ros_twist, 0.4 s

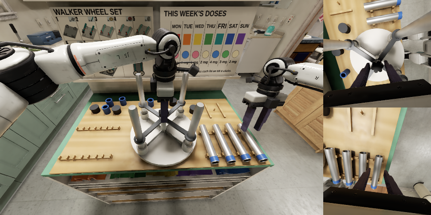R 437 -416 78, -26 0 -97, 0 -100 0, 50. L 471 -28 154, 0 0 -100, -100 3 0, 53. Base. Head -3 44. Camera 152 -4 497, 72 -3 -69, -5 -100 0

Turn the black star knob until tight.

right_twist: {linear: {x: 0.000, y: 0.000, z: 0.000}, angular: {x: 0.00, y: 0.00, z: 0.00}}
right_gripper: {position: 0.050}
left_twist: {linear: {x: 0.000, y: 0.000, z: 0.000}, angular: {x: -0.01, y: -0.01, z: 2.08}}
left_gripper: {position: 0.053}
cmd_vel: {linear: {x: 0.000, y: 0.000}, angular: {z: 0.000}}
head: {pan: 0.00, tilt: 0.00}
